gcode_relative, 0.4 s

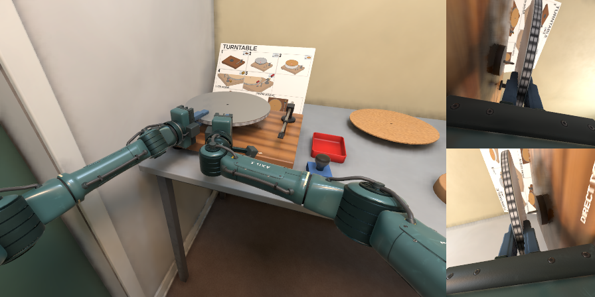R 711 -30 120, 98 -20 -2, -2 0 -100, 12. L 748 45 119, 81 -58 -2, 2 0 100, 12. Base. Head -1 34. Camera 120 -2 412, 83 -2 -56, -2 -100 0

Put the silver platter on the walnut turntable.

T1 G91 G1 X1.8 Y-1.1 Z-10.9 A-0.2 B-0.9 C-0.1 S0.0
T2 G91 G1 X1.9 Y-1.2 Z-10.6 A-0.4 B-1.0 C0.3 S1.0
